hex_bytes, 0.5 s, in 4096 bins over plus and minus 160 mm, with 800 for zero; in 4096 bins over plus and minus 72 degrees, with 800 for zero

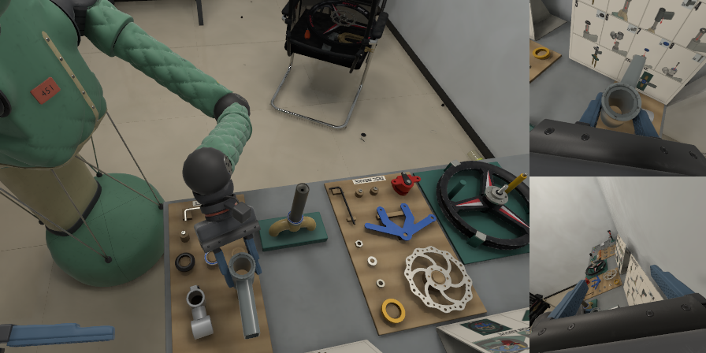R -121 324 -2, 97 23 11, 8 16 -98, 110. L -10 624 223, 34 66 -67, -89 0 -45, 47. Base. Camera 772, 4 81 59, 100 -5 0

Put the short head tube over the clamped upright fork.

80080080080080080000088376773B800800800AA2800800800
